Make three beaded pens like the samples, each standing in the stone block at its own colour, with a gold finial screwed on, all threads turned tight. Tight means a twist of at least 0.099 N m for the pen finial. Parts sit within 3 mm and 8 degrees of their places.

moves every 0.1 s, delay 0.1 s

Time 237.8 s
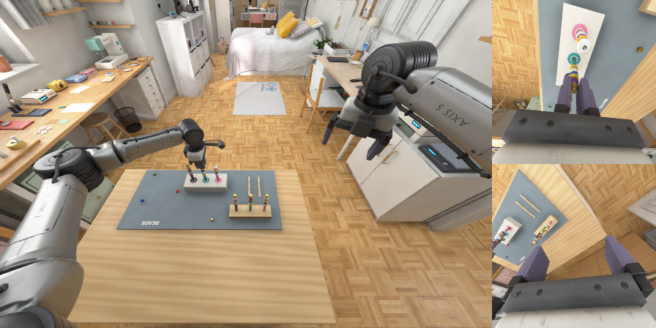C549 R562571327500600500585500448094e579539248 L448636367500600500482500402013e386583315

L500500500500555500500e501498501
L500500500500556500500
L500500500500556500500
L500500500500555500500
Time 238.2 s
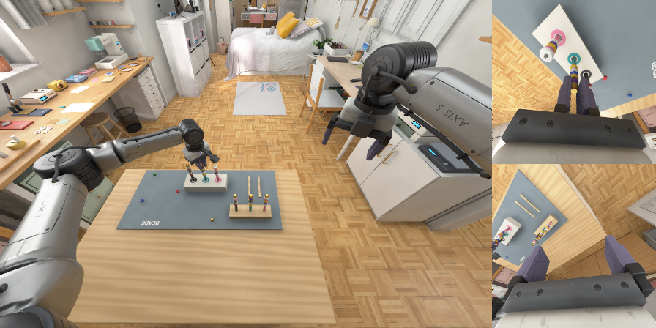C549 R562571327500600500585500448094e579539248 L448636367500600500415500447013e386583315

L500500500500555500500e499496500
L500500500500555500500
L500500500500556500500
L500500500500556500500
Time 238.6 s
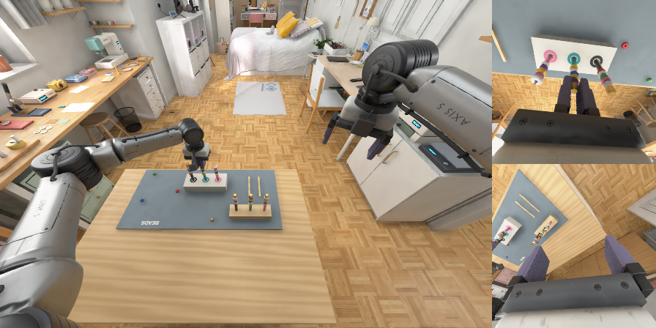C549 R564575328500600500585500447094e580543250 L451640369500600500404500528013e387585318

L500500501500555500500
L500500501500555500500
L500500500500556500500e498496499
L500500500500556499500
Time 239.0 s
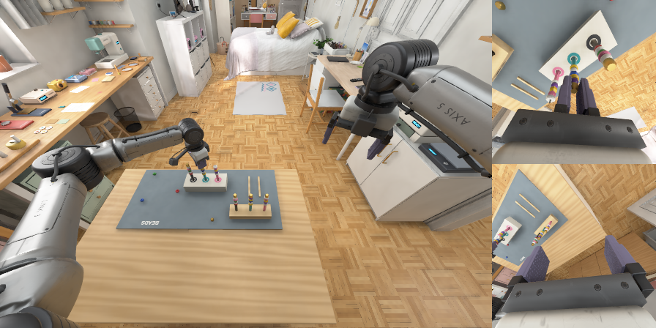C549 R564575328500600500585500447094e580543250 L451640369499600500456500590013e387585318

L500500500500555499500
L500500500500555500500
L501500500501556500500
L501500500500556500500e500497500
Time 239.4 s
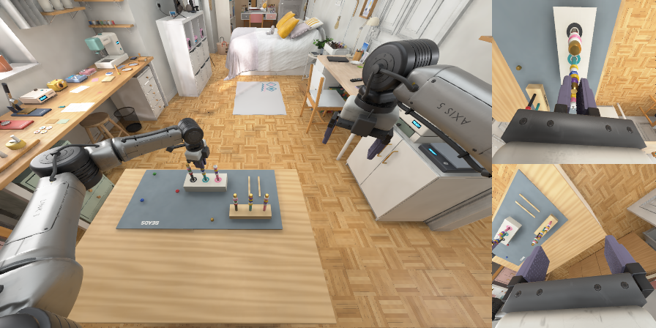C549 R564575328500600500585500447094e580543250 L451640369500600500537500593013e387585318

L500500500500555500500
L500500500500555499500
L500500500500556499500
L500500500500556500500
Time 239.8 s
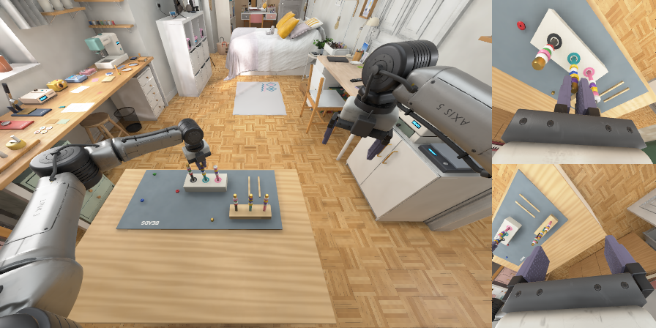C549 R564575328500600500585500447094e580543250 L450640369500600500594500535013e387585318

L500500500500555500500e501497501
L500500500500555500500
L500500500500556500500
L500500500500552500510
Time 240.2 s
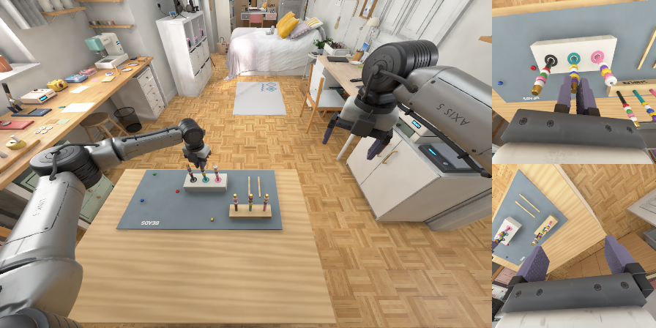C549 R564575328500600500585500447094e580543250 L451640369500600500589500454013e387584318

L500500500500533500508
hold
hold
L500500500500496499500
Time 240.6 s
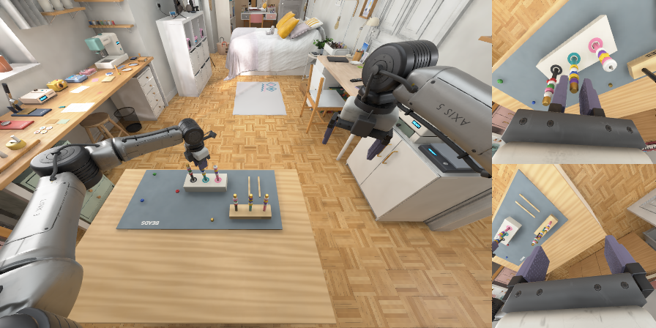C549 R564575328500600500585500447094e580543250 L451640369500600500572500431021e387585318

L500500500500477500500
L500500500500456500500e501497501
L500500500500446500500
L500499500500445500500
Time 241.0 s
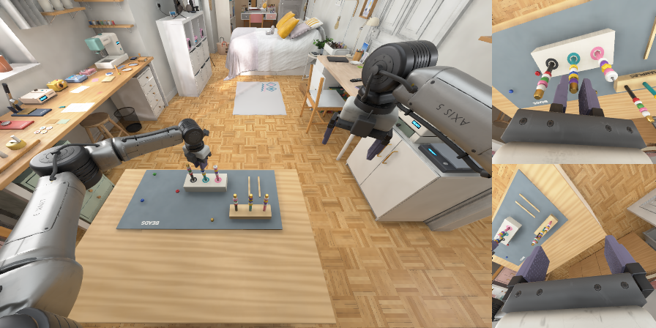C549 R564575328500600500585500447094e581543250 L451640369500600500598500479021e387584318

L500500500500445500500
L500500500500445500500
L500501500500445500500
L500500500500444500500e501498501
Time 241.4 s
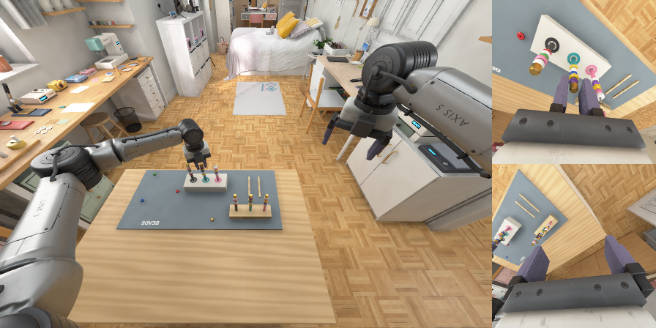C549 R564575328500600500585500447094e581543250 L451640369500600500582499558021e387586318

L500500500499445500500
L500499500500445500500
L500500499500445500500
L500500500500444500500
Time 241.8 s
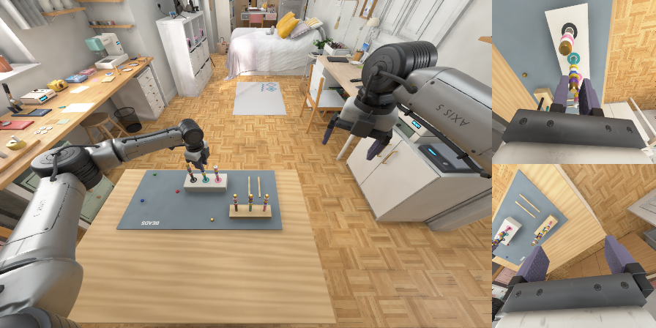C548 R562571327500600500585500448094e579539248 L448636367500600501512499599021e385582315

L500500501500444500500e501499501
L500500500500445500500
L500500500499445500500
L500500500499445500500
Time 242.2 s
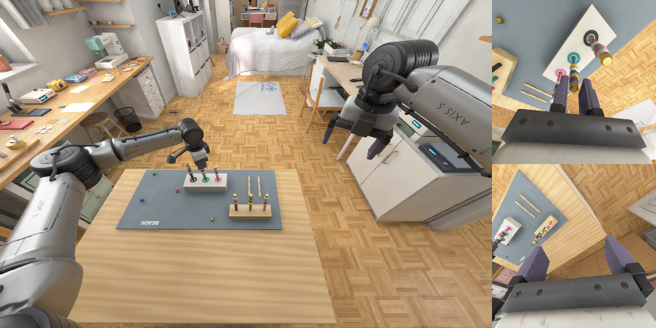C549 R564575328500600500585500447094e580543250 L450640369500600500435500576021e387585318

L500500500500444500500e500499500
L500500500500445500500
L500500500500445500500
L500500500500444500500
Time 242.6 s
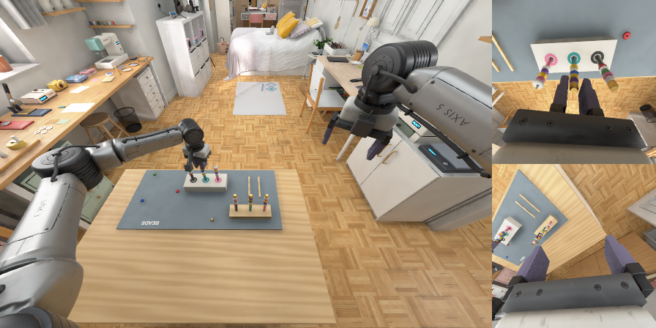C549 R564575328500600500585500447094e581543250 L451640369500600500400500502021e387586318

L500500499500445500500
L500500500500445500500e501499501
L500500500500444500500
L500500500500444500500
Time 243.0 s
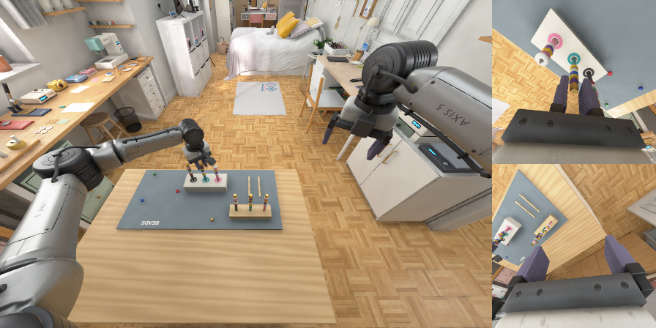C549 R564575328500600500585500447094e581543250 L451640369500600500431500427021e387586318

L500500500500445500500
L500500500500445500500e500500500
L500500500500444500500
L499500500500449500500
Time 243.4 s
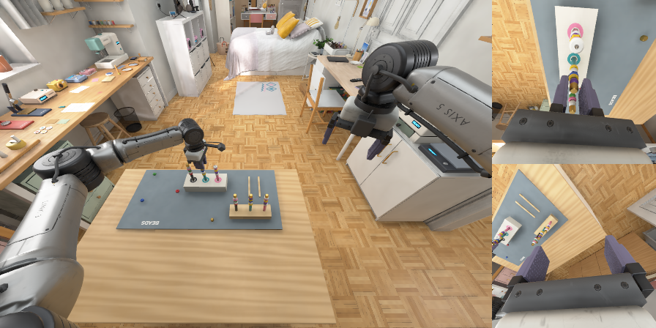C549 R564575328500600500585500447094e580543250 L451640369500600500508500400021e387587318

L500500500500468500500
L500500500
L500500500500498500500
L500500500500500500479
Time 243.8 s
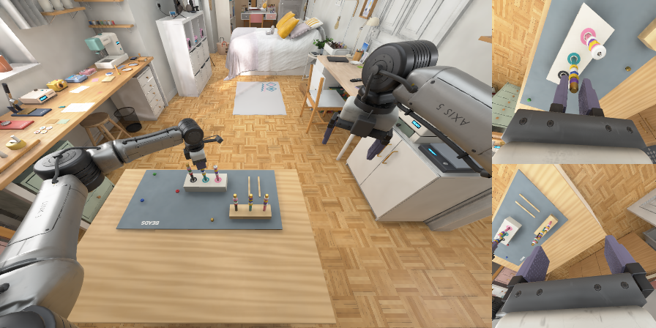C549 R564575328500600500585500447094e580543250 L451640369500600500536500407021e387587318

hold
hold
hold
hold
hold
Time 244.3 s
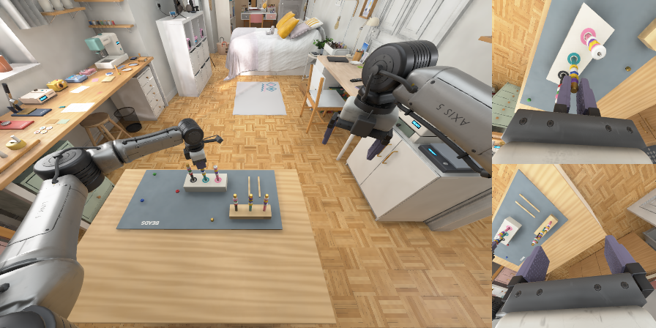C549 R564575328500600500585500447094e580543250 L451640369500600500535500406013e387587318

hold
hold
L500500500500522500500
L500500500500544500500e501497501
L500500500500552500500
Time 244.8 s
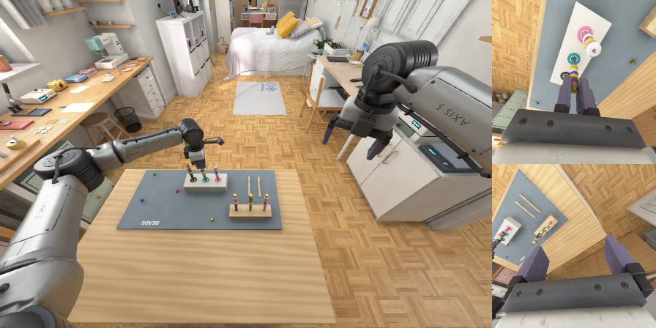C549 R564575328500600500585500447094e581543250 L451640369500600500504500400013e387587318

L500500500500552500500
L500500500500552500500
L500500500500552500500e501498501
L500500500500553500500
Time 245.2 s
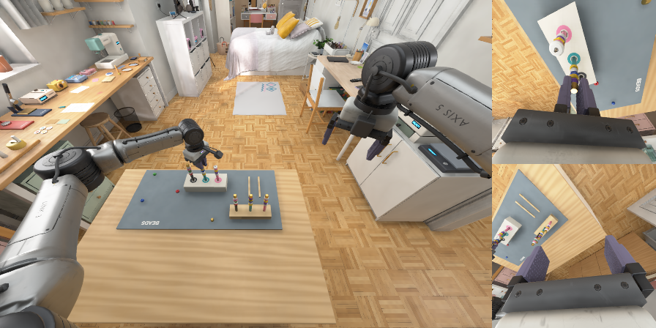C549 R562571327500600500585500448094e579539248 L449636367500600500432500426013e386583315

L500500500500552500500
L500500500500553500500
L500500500500553500500e499496500
L500500500500553500500
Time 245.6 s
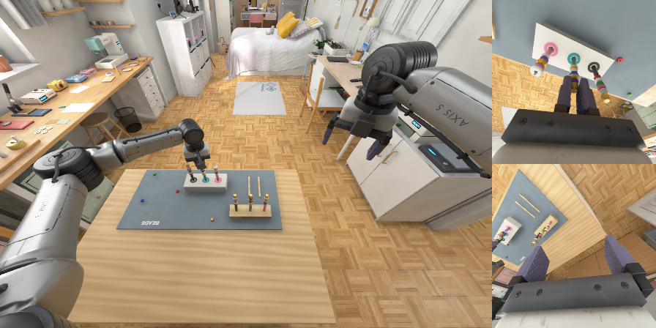C549 R562571327500600500585500448094e579539248 L448636367500600500400500497013e386582315

L500500500500552500500
L500500500500553500500
L500500501500553500500
L500500500500553500500
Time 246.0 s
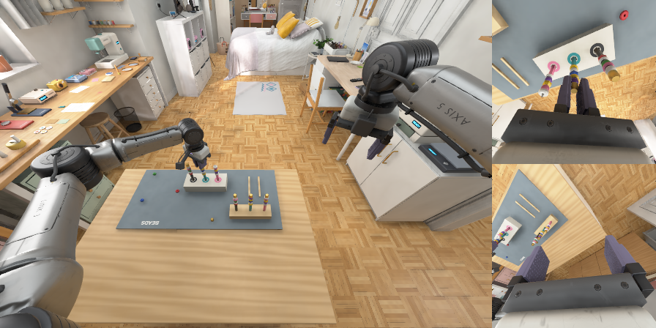C549 R564575328500600500585500447094e580543250 L451640369500600500428500569013e387585318

L500500500500553500500e501497501
L500500500500553500500
L500500500500552500500
L500500500500553500500
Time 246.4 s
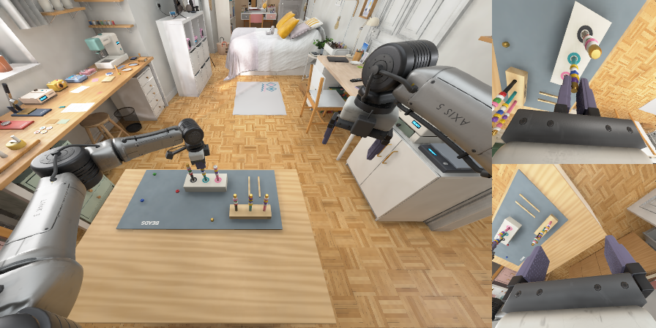C549 R564575328500600500585500447094e580543250 L451640369500600500498500600013e387585318

L500500500500553500500
L500500500500553500500e501497501
L500500500500549499500
L500500500500531499500
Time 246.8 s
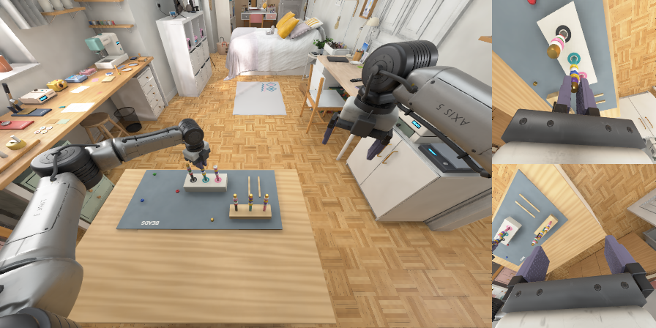C549 R564575328500600500585500447094e581543250 L451640369500600500568500573013e387585318

hold
hold
hold
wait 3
L500500500500510500500
